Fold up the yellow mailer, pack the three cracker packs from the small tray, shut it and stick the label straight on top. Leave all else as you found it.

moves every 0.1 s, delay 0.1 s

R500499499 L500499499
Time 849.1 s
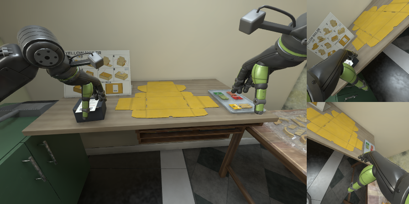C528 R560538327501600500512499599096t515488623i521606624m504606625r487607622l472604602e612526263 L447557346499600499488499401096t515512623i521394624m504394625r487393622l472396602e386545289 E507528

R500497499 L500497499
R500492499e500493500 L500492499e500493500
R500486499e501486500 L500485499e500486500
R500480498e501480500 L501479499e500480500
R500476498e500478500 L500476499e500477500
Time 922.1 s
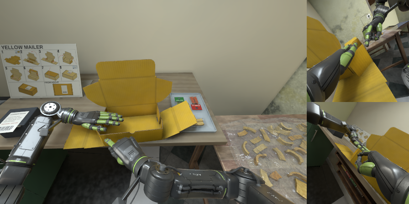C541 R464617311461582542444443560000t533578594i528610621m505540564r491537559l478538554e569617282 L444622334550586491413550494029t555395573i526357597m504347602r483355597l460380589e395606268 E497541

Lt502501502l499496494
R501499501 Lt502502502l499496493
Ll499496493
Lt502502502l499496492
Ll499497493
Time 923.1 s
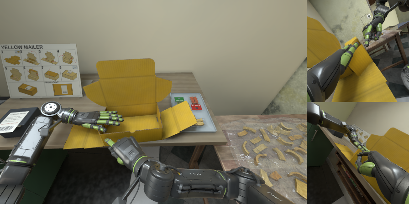C541 R465617311461582542444443560000t533578594i529610622m505540564r491537559l478538554e570617282 L444622334550586490413550493030t558397574i526357597m504347602r483355597l459372578e396606268 E497541

Lt497500502l499499496
R501500500 L501506497496500500500t501501502l499499496
R502500500 L502506495493500500500t505503502l499500497
R502499501 L505506495493497500500l499500497
L508506497496493501500l499500498
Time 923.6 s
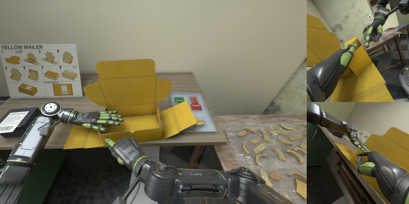C541 R465617311461582542444443560000t533578594i529610622m505540564r491537559l478538554e570617282 L444622333551585486414550490030t555396575i526357597m504347602r483355597l459371576e396606268 E497541

L509507499497490501500t503502500l499501499
R501500500 L510507499498490500500t504502500l499501499
L510508499498490500500t502501500l499501499
L510508500498491501500l499500498
L507508499498494501500t501501501l499500498
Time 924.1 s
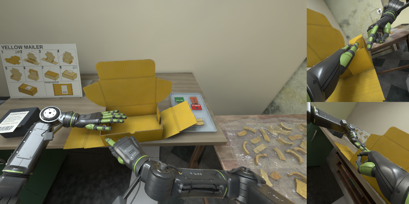C541 R465617311461582542444443560000t533578594i529610622m505540564r491537559l478538554e570617282 L448621333553585494417550475030t558397574i527357597m504347602r483355597l459372578e395609263 E497541

L503508499t501501501l499500498
Lt500501501l499500498
Lt500500501l499500498
L501507499497500500500l499500498
L502504496492500498500l499500497
L503500494487500496500t499500501l499500497
L502501495t498500500l499500497
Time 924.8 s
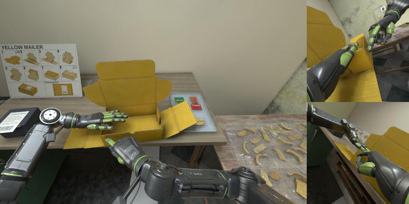C541 R465617311461582542444443560000t533578594i529610622m505540564r491537559l478538554e570617282 L450621333553584493418549471030t558397575i527357597m504347602r483355597l459372579e394610261 E497541

L501505498t498499500l499500498
L500509501502500502500l499500498
L500512504507500503500l499500498
Ri500501499 L501511506505500503500t500500499l500500498
L503508505t501500499l500500498
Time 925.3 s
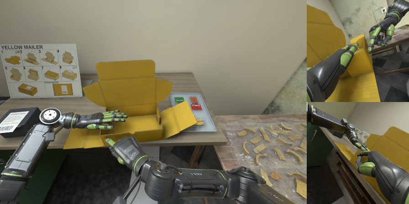C541 R465617311461582542444443560000t533578594i529610622m505540564r491537559l478538554e570617282 L450621333553584494418550471030t556396575i527357597m504347602r483355597l459372578e394610261 E497541

L504508503t501500500l499500498
Ll499500498
Ll499500498
Lt500501501l498500498
L500507500t500501501l498500498
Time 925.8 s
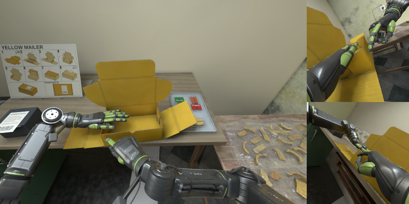C541 R465617312461582542444443560000t533578594i529610621m505540564r491537559l478538554e570617282 L450622334552585496417549473029t556396574i527357597m504347602r483355597l460372579e395610262 E497541

R500500499 L501504499494500498500l498500497
L501501498491500497500t500500501l498500497
L501500499491500498500l498500497
R501499500 L502500501l499500497
L502502502496500499500l499500497
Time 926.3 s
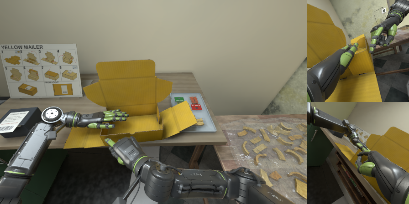C541 R465617311461582542444443560000t533578594i529610621m505540564r491537559l478538554e570617282 L451620333554584491418549470030t556396575i527357597m504347602r483355597l459372579e395610262 E497541

Ll499500497
Lt500500499l499500497
Ll500499497
Ll500499497
Ri500500501 Lt499499500l500499497
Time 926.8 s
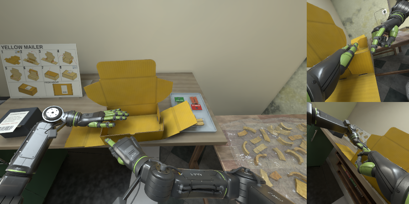C541 R465617311461582542444443560000t533578594i529610621m505540564r491537559l478538554e570617281 L451620334555583490419550469029t555396574i527357597m504347602r483355597l459372579e396610263 E497541

Lt501500500l499499497
L500503501499500501500t499500500l499499497
L499505503502500502500l499499497
Ri499499500 L499506506505500503500l499499497
Ri500500499 L499507506506499504500t501500501l499499497
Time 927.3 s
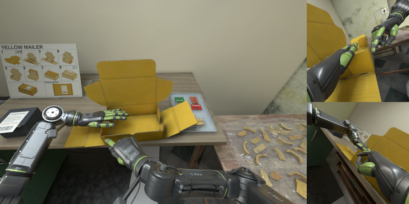C541 R465617311461582542444443560000t533578594i529610622m505540564r491537559l478538554e570617281 L451620334554584492418549470029t555396574i527357597m504347602r483355597l459372579e396610263 E497541

L499507505505499503500t502501501l499499497
Lt501500501l499499496
Ll499499496
Ll499499496
Lt501501501l499500497
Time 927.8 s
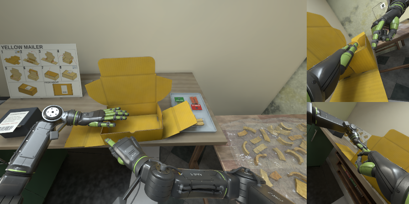C541 R465617311461582542444443560000t533578594i529610621m505540564r491537559l478538554e570617281 L450621337551586499417549474029t555396574i527357597m504347602r483355597l459372578e396609263 E497541

R501500497 Lt501501501l499500497
R502503489 Ll499500497
R503502485499498499500 Ll499500497
R505493491497494496500 Ll499500497
R508481502495489493500e510473530 Lt501501500l499500497
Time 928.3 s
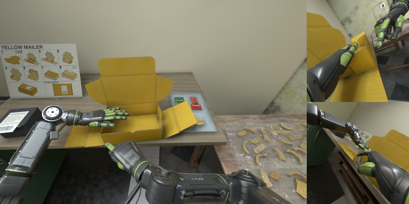C541 R466618307461583540442444559000t533578594i529610621m505540564r491537559l478538554e570618280 L450621337551586499417549474029t555396575i527357597m504347602r483355597l459372578e396609263 E497541

R511473510493484491500e516455542 Lt502501500l500500497
R515468514492481490500
R524473519493481491500 Lt502501500l500500497
R535480523494483492500 Ll500502502
R547484527496485494500 Ll501503504
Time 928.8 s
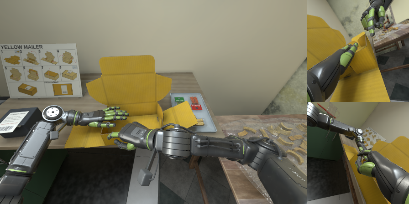C541 R474606313467592519419462544000t533578594i529610621m505540564r491537559l478538554e581596297 L450622337551586499417549473030t555396574i527357597m504347602r483355597l458372575e396609263 E497541

R554486529496486495500 Lt502501501l501503505
R559490524497489497500 Lt503501501l501502504
R563494517499492500500 Ll500502504
R564500508500496502500 Lt499500500l500502504
R564504503501499504500 Lt500501500
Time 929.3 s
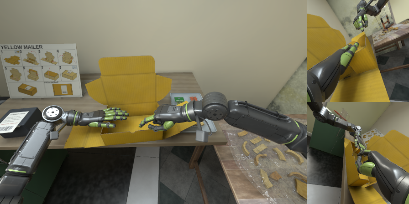C541 R505600325470595510410468528000t533578594i529610621m505540564r491537559l478538554e607575288 L450622337551586499417549474030t557397575i527357597m504347602r483355597l460375581e395610263 E497541

R565509497501501506500 Lt499500500l500502503
R564512494502504508500
R560514492503506509500 Ll500502502
R552514493503506509500 Ll500502503
R532512496503505506500
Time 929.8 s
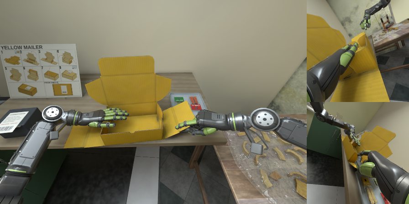C541 R538606324459590516416456532000t533578594i529610621m505540564r491537559l478538554e626568258 L450621337551586499417549474030t555396574i527357597m504347602r483355597l460377584e395610263 E497541

R514510498502504503500
R504508498501504503500
R504508499501504503500 Ll500501502
R505508498501503502500
R505508498501503502500
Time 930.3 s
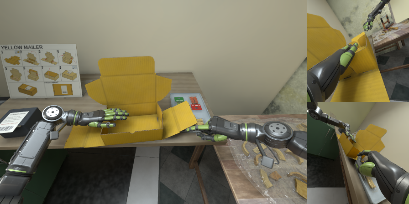C541 R545612323454586522422449537000t533578594i529610621m505540564r491537559l478538554e629563248 L450621337551586499417549474030t555396574i527357597m504347602r483355597l460377585e395610263 E497541

R505508499502504502500
R505508499502504503500 Ll500502502
R505508499501504503500e500502493
R503508499501503502500e500509493
R502508499501503502500e499516491 Ll500500499
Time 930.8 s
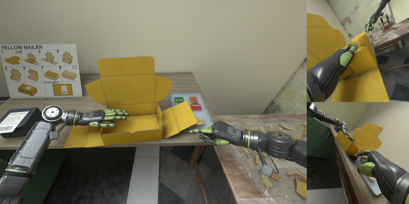C541 R548616323452583527427444541000t533578594i529610621m505540564r491537559l478538554e630562246 L450621337551586500417549474030t555396574i527357597m504347602r483355597l460378587e395610263 E497541

R504507500501504502500e499518487
R504508499501504502500 Lt500500501
R503507499501504502500 Lt499500500l499499500
R502507500502504502500 Lt499500500l499499500
R502507500501503502500
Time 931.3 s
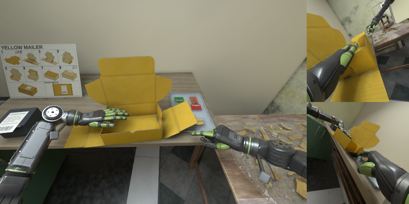C541 R550620323450581532432441544000t533578594i529610621m505540564r491537559l478538554e629570240 L450621337551586499417549474029t554396574i527357597m504347602r483355597l460376584e395610263 E497541

R502507504501503502500e496518493 Ll500502502
R500505514501503502500e494523500 Ll500503504
R496501522502503502500e493523508 Ll500504504
R492495522502501502500e493520512 Lt499500500l499500499
R487488518503499504500e492520511
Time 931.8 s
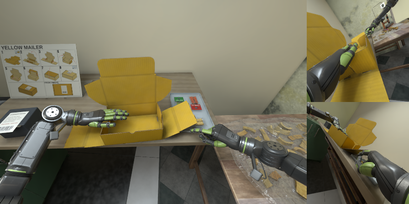C541 R550622329449577537437437546000t533578594i529610621m505540564r491537559l478538554e627579240 L450621337550586500417549474029t554396574i527357597m504347602r483355597l461379588e395610263 E497541

R480478513504496506500e490522510 Lt499500501
R473471510504494506500e490519515
R468469511502490503500e492509528
R465470512500487499500e491502540 Lt498500500
R463473514498485495500i500500501e487501546 Lt499500500
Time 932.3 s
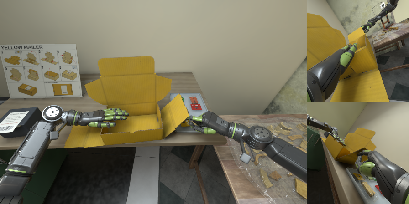C541 R537610336439572534437430535000t533578594i529610621m505540564r491537559l478538554e622588249 L450621337550586499417549474029t552395574i527357597m504347602r483355597l460377585e395610263 E497541

R463478513497486492500e483501548 Ll500501501
R468483510497489492500e483498542
R477488506498492494500i500501499
R489493502499496497500i499500500 Ll500501502
R496497500i500502499
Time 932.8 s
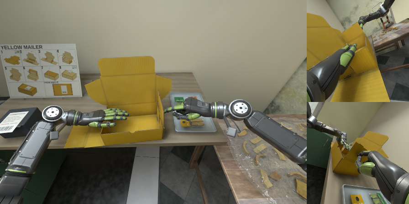C541 R522602341443580518424440524000t533578594i529608622m505540564r491537559l478538554e615588270 L450621337550586499417549474028t551395574i527357597m504347602r483355597l460377585e395610263 E497541

Ll500501501
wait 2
Ri500502499
R499499499
R498499498
Ri501502499 Ll499500501
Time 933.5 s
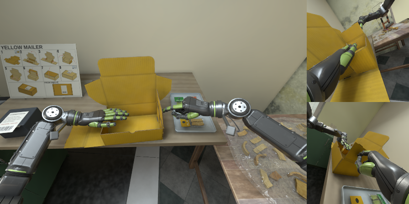C541 R521601341443580518424440524000t533578594i528610622m505540564r491537559l478538554e614588271 L450621337551586499417549474028t551395574i527357597m504347602r483355597l460378585e395610263 E497541

R499499499
hold
Ll499501501
Ri500499500
Rt500496506i499499501m500499503 L499505500498500500500l499501501
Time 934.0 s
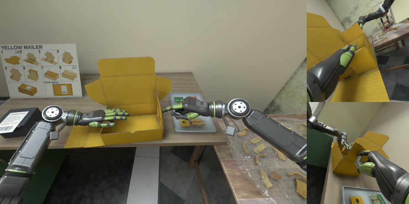C541 R521601340443580518424440524000t533578594i529610621m505540564r491537559l478538554e614588271 L450621337550586500417549474028t551395574i527357597m504347602r483355597l460376585e395610263 E497541

Rt498478520i497498502m500498517r500497508l500498503 Ll499502501
Rt491445531i496497502m499519548r499505539l501496521 Ll499501500
Rt487429524i496496502m499549556r497539560l498514547
Rt486437509i496497502m499560540r495567550l493552548
Rt490460498i497499501m499543513r496562522l493565526 Ll499499498
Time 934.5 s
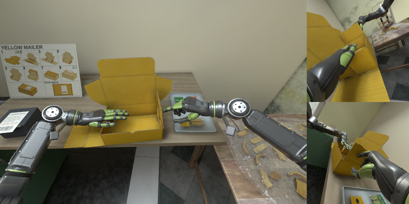C541 R521601340443580518424440524037t525529626i524607623m505556613r489542600l479534580e614588272 L450621337550586500416549475028t551395574i527357597m504347602r483355597l460379588e395610263 E497541

Rt494480496i497500500m500524500r501534501l497550500 Ll499499497
Ri498500500m500512499r501513498l500519495 Ll499499497
Rl500509496 Ll499499496
Ll499498496
Ll500498495
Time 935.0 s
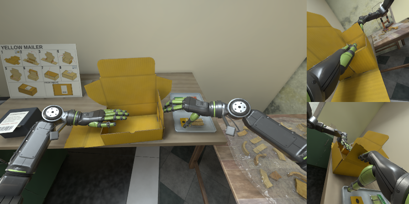C541 R521601340443580518424440524096t515488623i520605625m504606626r487606622l473600605e614588271 L450621337550586500416549475028t551395574i527357597m504347602r483355597l460378586e395610263 E497541

Ll500498495
Ri500502500 Ll500497494
Ll500500501
Ri501502499 L500503498
Ll500502504
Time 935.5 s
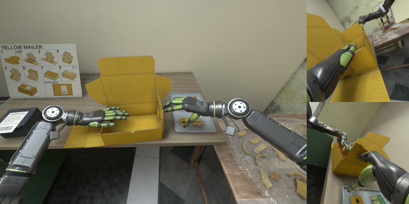C541 R521601340443580518424440524096t515488623i520605624m504606626r487607622l472603603e614588271 L450622337551586499417548474028t551395574i527357597m504347602r483355597l460374579e395609263 E497541

Ll500502503
Ri501504499 Ll500502503
Ri501505498
Rt500502501i501502500m500499500r500499500l500499501 Ll500501502
R494497500501499502500t500516501i500487501m500488500r500488500l500490505 Ll500501502
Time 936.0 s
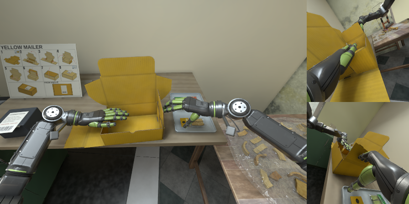C541 R521601340443580518424440524096t515488623i521605624m504606626r487607622l472603603e614588271 L450621337551586499417549474028t551395574i527357597m504347602r483355597l460377584e395609263 E497541

R485493501502497506500i500484501 L500504498
R479491501502496508500t501512500m500489499r500489500l500491504
R478491501502496509500i500490500m500489500r500489500l501489502 L499504498
R478494502502494507500i500488500m500488500r500489500l500488501
R478499504502492504500t500502498i500495500m500488500r500489500l500490500 L500504497l500501502
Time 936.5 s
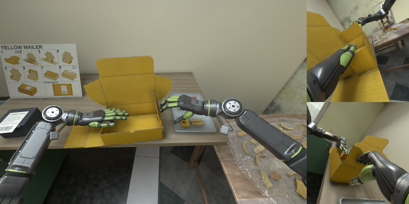C541 R513598341434573517430432519068t515505626i521586625m504591625r487591622l472589609e609594274 L450621337551586499417549474028t551395574i527357597m504347602r483355597l460377585e395610263 E497541

R479503505501490499500t500510500i500496500m500490500r500490500l500496500
R481506507500490494500t500512500m500495500r500495500l500498500 L500504499
R484507507499490489500t500505500i500498500m500499500r500496500 Ll500501500
R486508507500490486500t501518498i500490499m500494499e484482529
R489508507502491483500t502531492i500483496m500489497
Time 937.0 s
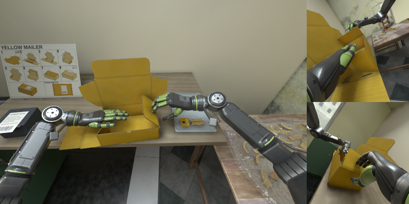C541 R504600344435575506425434506047t515515624i521576625m504578625r487578622l472579609e598596285 L450621336551586499417549474029t551395574i527357597m504347602r483355597l460378586e395610263 E497541

R491509507503493482500t502530492m500490498
R493509506504495482500t499488502i500508501m500504501
R494510505506496482500t498476504i500513502
R495512504508496482500t498474504i500514502 Ll499498496
R497513504509497483500t499491501i500505501m500503501 Ll499498496
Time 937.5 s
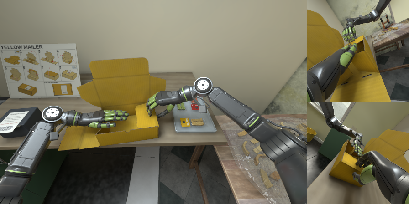C541 R500604348460591504409460493035t516524623i521574625m504574624r487577622l472579609e591585297 L450622336550586499417549474029t551395574i527357597m504347602r483355597l461380589e395610262 E497541

R500514503509498485500t500501500i500499500 Ll499497495
R502515503510500488500i500497500 Ll500497495
R503512502508500493500i500496499m500497500 Ll500496494
Ri500495500 Ll499496493
R502502500 Ll499496492
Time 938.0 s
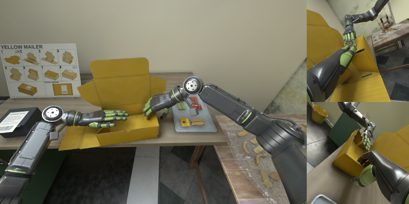C541 R500611350481597518402484485047t515517624i521579625m504578625r487577622l472579609e588581301 L450622336551586499417549474028t551395574i527357597m504347602r483355597l461378587e396610262 E497541

Ri500496500m500498500 Ll499496492
Ri500497500r500498500l500499500 Ll499496492
R500502501500500498500t500504500i500499500m499500500r500494500l500495500 L500502499l500498495
R498505503500499497500i500501500l500495500 L499501498
R495508505500499496500t500504500i500501500m500501500r500494500l500495500 L499500498l500501500
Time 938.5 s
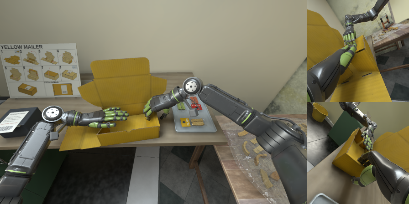C541 R500611350482597519402485485044t515518624i521577626m504577625r487574622l472577609e588581301 L450622336551586499417548474028t551395574i527357597m504347602r483355597l459372577e395610262 E497541

R493509505500498495500t500504500i500500499r500500499l500495500 L499500498l500501502
R494509505499498494500t500499500i500499500m501500500r500500499l500498500 L499500499l500501503
R495509503499499495500t501518496i500490499m500494499r500499499l500501500 Ll500501503
R497508502500500495500t503535489i499482497m500490498r501496499 Ll500501503
R500507501500500495500t505545481i499477494m500487496r501494499 Ll500501503
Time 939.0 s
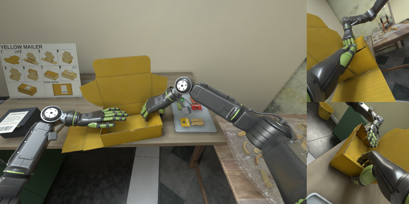C541 R498616353491598517402494483040t515520624i521576625m504576625r487572621l472572609e581580304 L449621336550586499417548474029t551395574i527357597m504347602r483355597l459374579e395609262 E497541

R501505499499500498500t505533485i499481494m500492497 Ll500501503
R502503499499500502500t505532485i500476493m500488497r500495499l500496500 Ll500501502
R502502499499499505500i500478493m501489498r500494499l500495500 Ll500502502
R503500499499499506500t504526487i500480493m501490498r500497500l500494500 Ll500503503
R504498499499499507500t503524488i499481492m500490497r500498500l501494500
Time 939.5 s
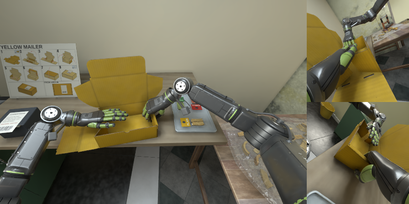C541 R498618354491598516402494482004t516544619i521562623m504563622r488565620l472570609e581581304 L449621336551586499417549474029t551395574i527357597m504347602r483355597l460376583e395609262 E497541

R504498500499499507500i498480492m500489497r500497500 Ll500502502
R504498500499499506500t503524487i498479491m500488496r500496499e505501497 Ll501502502
R504497500499499506500t503525487i499478492r500495499e504502497 Ll501501502
R504497500499500506500
R504498500499500505500 Lt500500499l500501502
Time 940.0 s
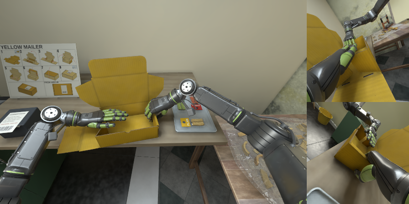C541 R500618353480597514404483480003t516543620i521561624m504562624r488564620l472566609e583583302 L449621335550586499417548474029t551395574i527357597m504347602r483355597l460379586e395609262 E497541

R502497500500500501500 Ll500499500
R500498500501501497500 Lt501500500l500499499
R499498499501502496500 Lt502500500
R500499499501501498500t503527486i499479490m501489495r501496499l500497499 Lt503501500l500498497
R500499499 Lt500500501l500499499
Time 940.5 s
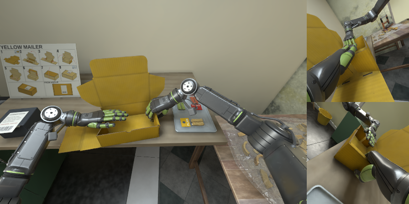C541 R500618354481597514403484480003t516543621i521560624m504561624r488563621l473565609e583583302 L449621335550586499417548474028t552395574i527357597m504347602r483355597l460378587e395609262 E497541

Ll500499499
hold
Lt499500500
R501500498500500500500 Lt498500500
R502500498 Ll499500499
R503500498i490480490m500491496r500496499l501499500 Lt498499500
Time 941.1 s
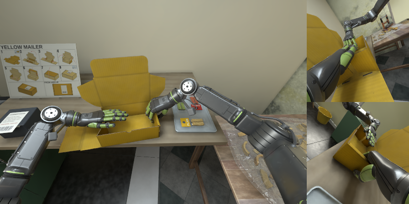C541 R500618354482597514403485481003t518541622i530558624m505560624r488561620l473563609e583583302 L449621335551586499417548474028t551395574i527357597m504347602r483355597l460377585e395610262 E497541

Ll499500500
Ri491479489r500496498 Ll500500501
hold
Lt501500500l501500500
Rt504527486i500480491m500490495l501499500 Lt502501500l501501501
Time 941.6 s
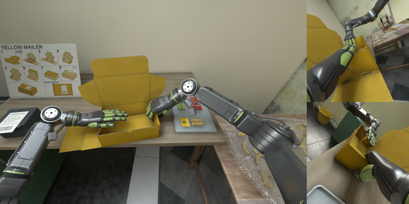C541 R501618354482597514403485480003t515542621i520559624m505560624r488562620l473564609e584583302 L449621336550586499417548474028t550394574i527357597m504347602r483355597l459376585e395610262 E497541

R499500500503500499500 Lt503501500
R498502500511500496500 Lt502501500
R497504499517500496500 Lt501501500
R498505498518500500500 Ll499498497
R499507497516500503500l499499500 Lt501501500l499498496
